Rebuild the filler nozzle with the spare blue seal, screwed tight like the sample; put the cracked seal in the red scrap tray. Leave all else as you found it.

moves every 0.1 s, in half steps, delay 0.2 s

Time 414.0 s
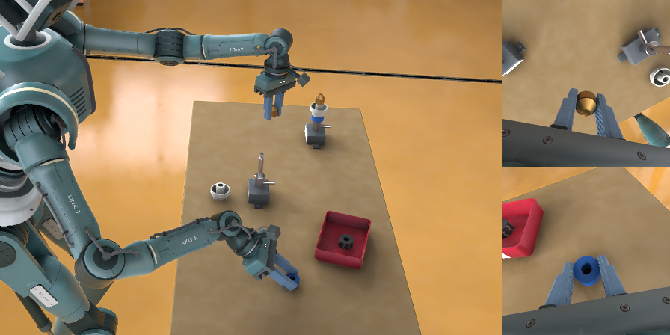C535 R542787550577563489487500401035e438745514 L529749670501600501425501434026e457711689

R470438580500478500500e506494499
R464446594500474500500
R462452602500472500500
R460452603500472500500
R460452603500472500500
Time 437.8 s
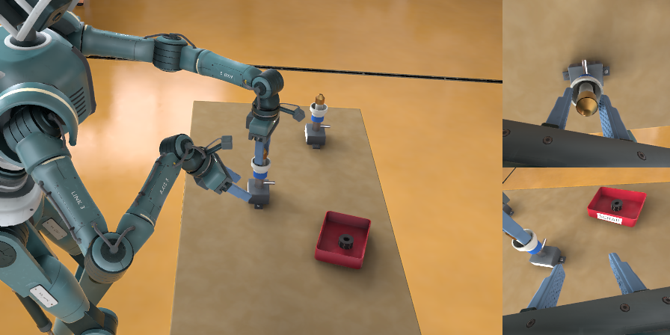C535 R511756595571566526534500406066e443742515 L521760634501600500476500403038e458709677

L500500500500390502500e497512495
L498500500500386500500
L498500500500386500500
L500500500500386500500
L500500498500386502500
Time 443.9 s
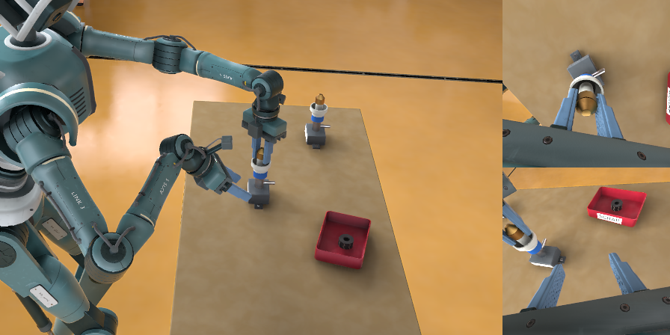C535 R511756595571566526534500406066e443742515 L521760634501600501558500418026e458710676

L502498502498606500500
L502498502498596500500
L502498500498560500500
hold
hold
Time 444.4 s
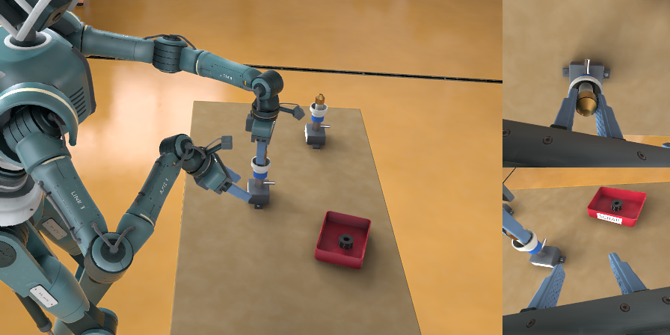C535 R511756595571566526534500406066e443742515 L521760634501600501468501405026e458709676

hold
L502498500498500500510
L502498500498500500508
hold
hold
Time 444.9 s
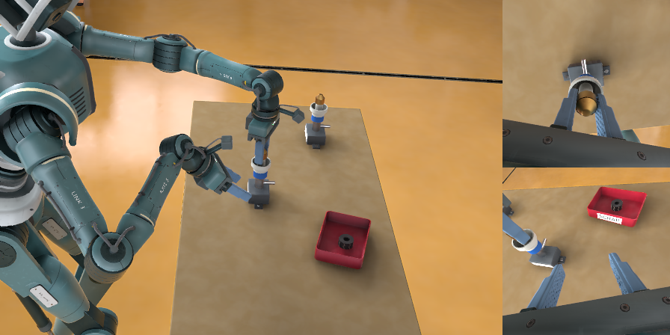C535 R511756595571566526534500406066e443742515 L521760634501600500464501407034e458709676

L500500500500476500504
L498500500500436500500
L498500500500404500500
L500500500500390502500
L500500500500388502500
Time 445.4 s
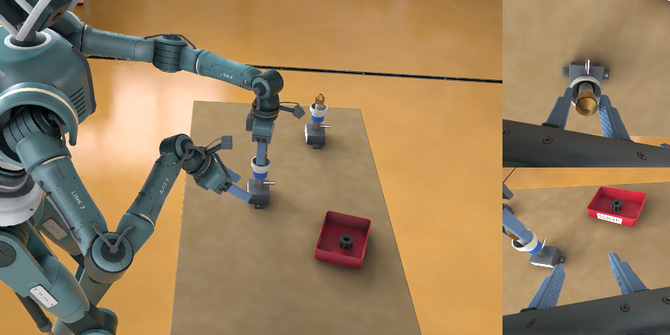C535 R511756595571566526534500406066e443742515 L521760634501600500513500401038e458710677

L500500500500386500500
L500500500500386500500e498514498
L500500500500386500500
L500502500500388500500
L500500500500386500500
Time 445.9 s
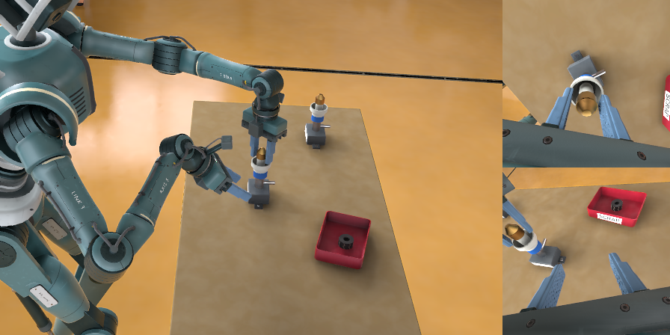C535 R511756595571566526534500406066e443742515 L521760634501600500592499461038e458711676

L500500500500386502500
L500500500500386502500
L500500500500386500500
L500500500500386500500
L500500500500386500500
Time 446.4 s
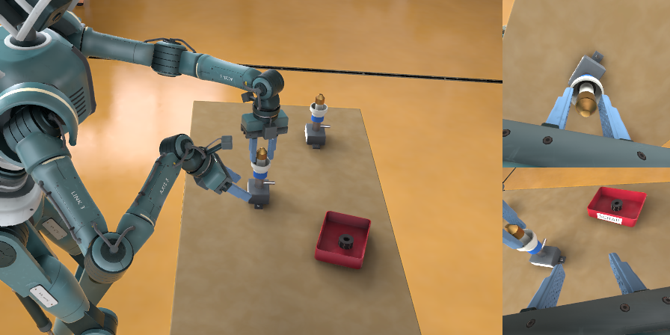C535 R511756595571566526534500406066e443742515 L521760634501600500580500561038e458712675

L500500500500386500500
L500500500500386500500
L500500502500386502500e499510494
L500502500500388502500
L500502500502388500500
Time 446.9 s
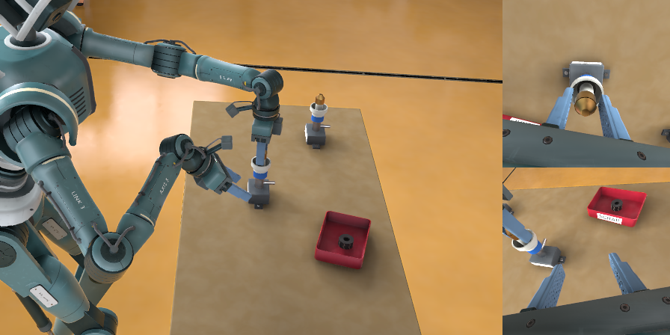C535 R511756595571566526534500406066e443742515 L521760634501600500498500600038e458714675

L500500500502386500500
L498500498500386500500
L500500500500386500500
L500500500500386500500
L500500500500388502500e497510491
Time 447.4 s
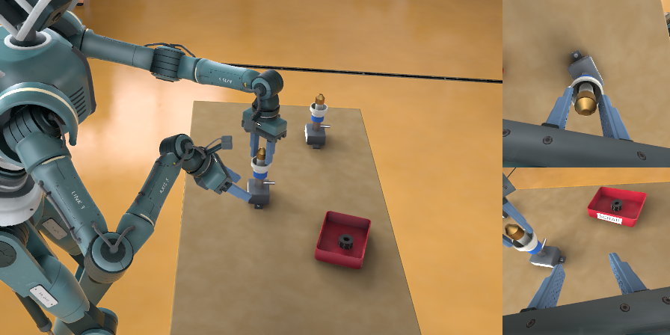C535 R511756595571566526534500406066e443742515 L521760634501600500413501548038e457716674

L500500498500386502500
L500500500500390500500
L500500500500394500500
L500502502500420500500
L500500500500462500500
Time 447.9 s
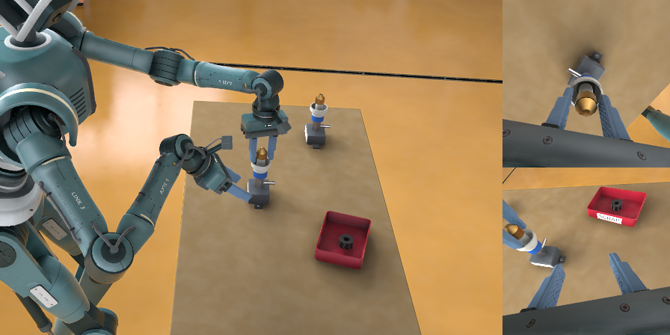C535 R511756595571566526534500406066e443742515 L521760634501600500413501451038e457718673

L500500500500490500500
hold
L500500500500500500462
hold
hold
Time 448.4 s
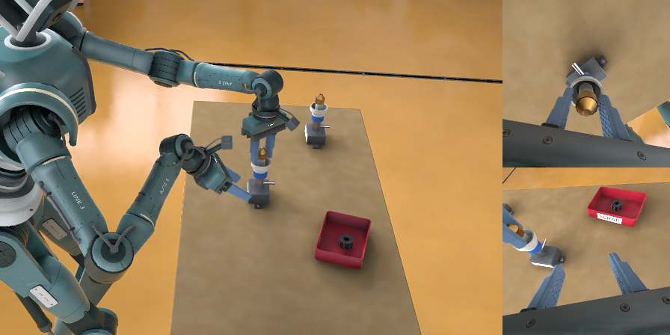C535 R511756595571566526534500406066e443742515 L521760634501600500423501437030e457718673

hold
hold
hold
L500500500500524500500
L500500500500564500500
L500500500500594500500
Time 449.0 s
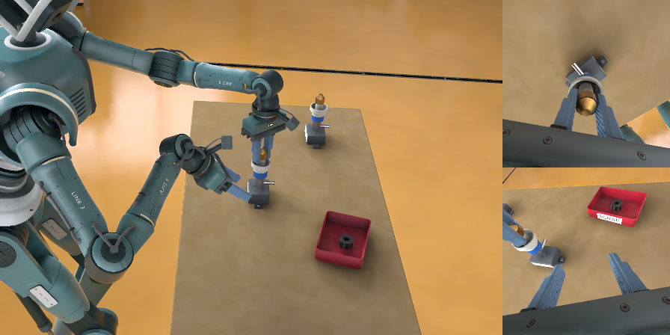C535 R511756595571566526534500406066e443742515 L521760634501600500419501442026e457718673

L500500500500608500500
L500500500500612500500
L500500500500614498500
L500500500500614498500
L500500500500614498500e499500504
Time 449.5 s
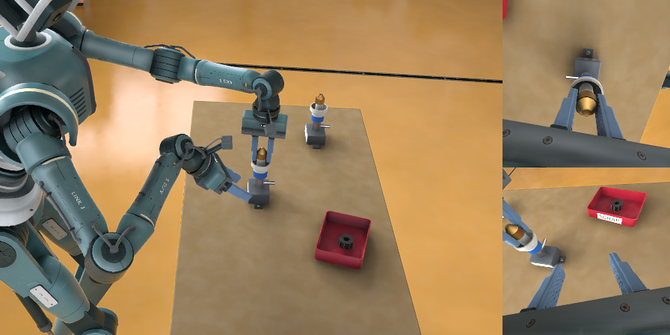C535 R511756595571566526534500406066e443742515 L521760634500600500406500533026e457716674

L498498500498612498500
L498498500498612498500
L498498500498614500500
L498498500498616500500
L498498500498616500500
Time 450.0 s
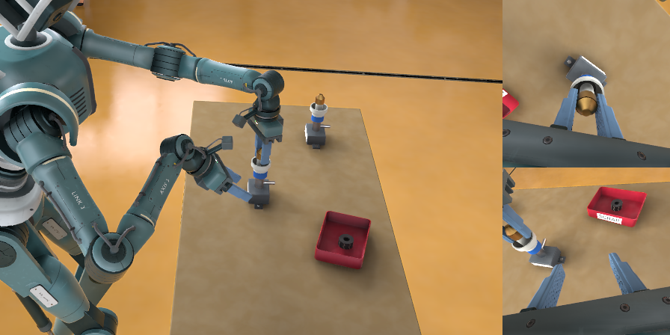C535 R511757595571566526534500406066e443742515 L521760634500600501480500598026e458714674

L498498502498614500500
L498498502498612500500
L498498502498612500500
L498498502498614500500
L500498502498614500500
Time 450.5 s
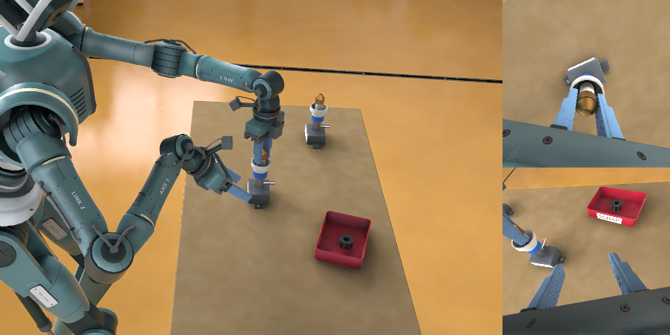C535 R511756595571566526534500406066e443742515 L521761634501600501575499566026e458712675

L500498502498612500500
L499498504498614500500e501502504
L500498502500618500500
L500498500500618500500
L498498500500616500500
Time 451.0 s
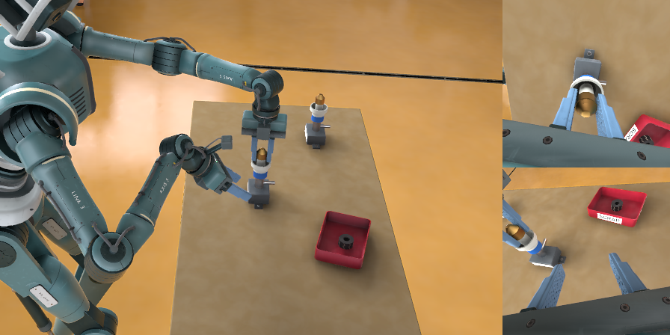C535 R511756595571566526534500406066e443742515 L521761634501600500595500470027e458711676

L500500500500618500500
L498500500500614498500
L500500500500606498500
L500500502500582500500
L500500502498542500500
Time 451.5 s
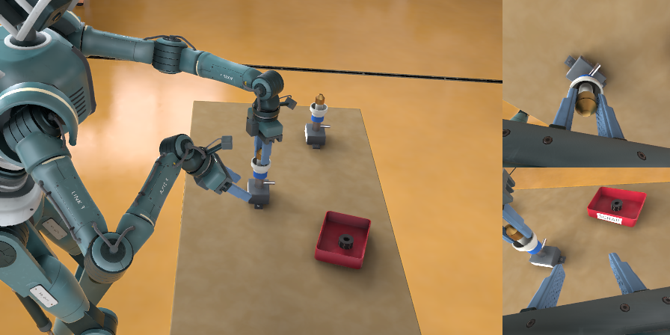C535 R511756595571566526534500406066e443742515 L521761634501600501517500401027e458710676

L500500502
hold
L500500502500504500500
L500500502500520500500
L500500502500548500500
L500500502500554500500
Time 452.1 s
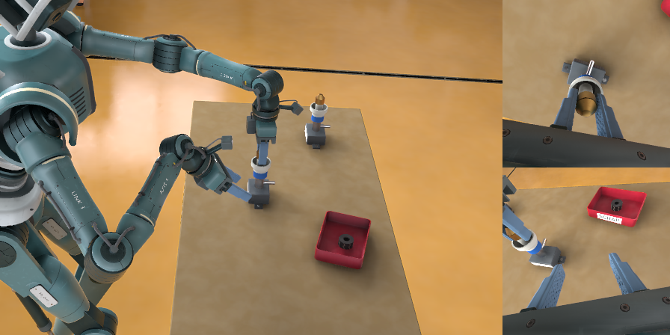C535 R511756595571566526534500406066e443742515 L521761634501600500504500400027e458710676

L500500502500532500500
hold
hold
L500500502500502500511
hold
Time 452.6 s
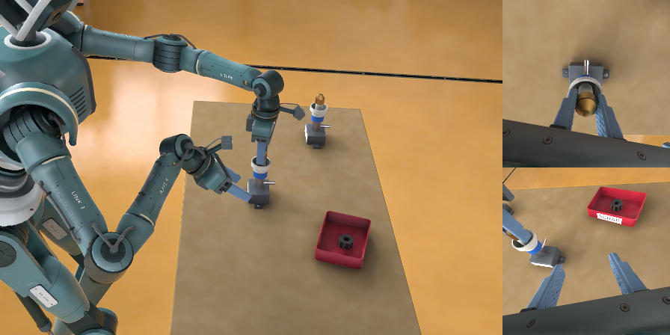C535 R511756595571566526534500406066e443742515 L521761634501600500480500402027e458709676

hold
hold
L500496500500500500532
L500478500
L498454500
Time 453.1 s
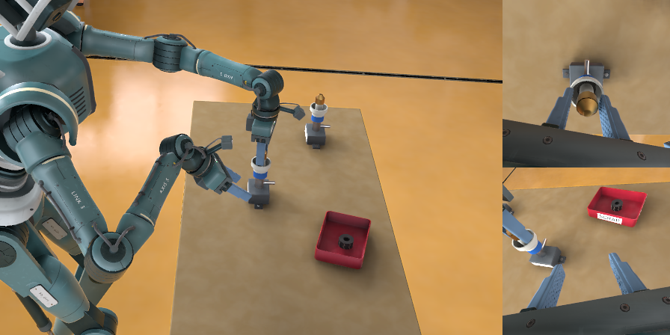C535 R511756595571566526534500406066e443742515 L521760634501600500479500402047e458709677

L494432501
L487422504
L466422509e500478542
L447430516e497484560
L449448517e493480558
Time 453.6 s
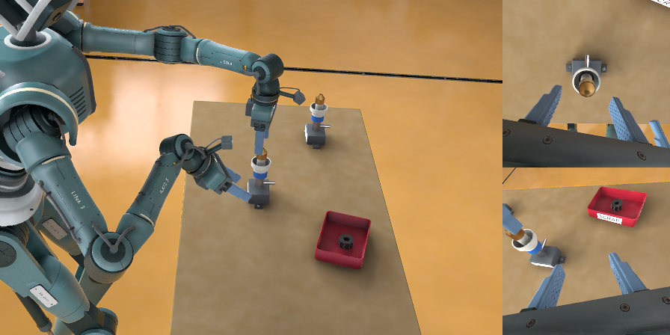C535 R511756595571566526534500406066e443742515 L519745635501600500480500402070e459702681

L462466512e493468544
L479486505e497484520
Le499494506
hold
hold
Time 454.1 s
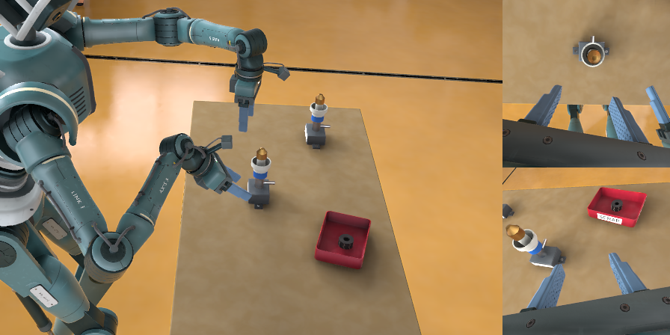C535 R511757595571566526534500406066e443742515 L509735638501600500479501402070e457698691

hold
hold
hold
hold
hold
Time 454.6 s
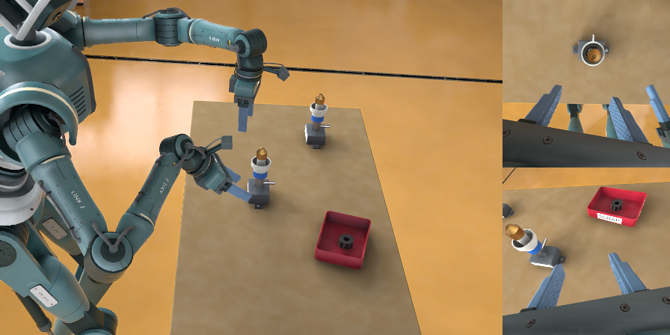C535 R511756595571566526534500406066e442742515 L509736638501600500480500402070e457698691

hold
hold
hold
hold
hold
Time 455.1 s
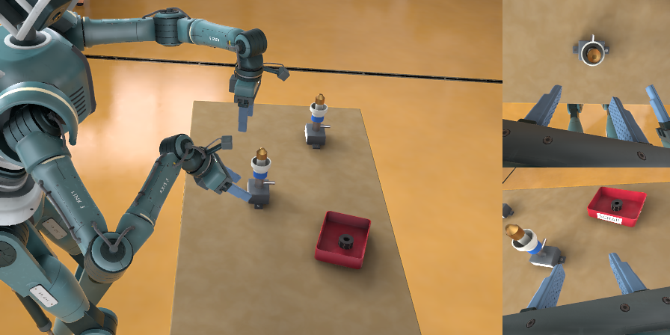C535 R511756595571566526534500406066e442742515 L509736638501600500480500402070e457698691

done
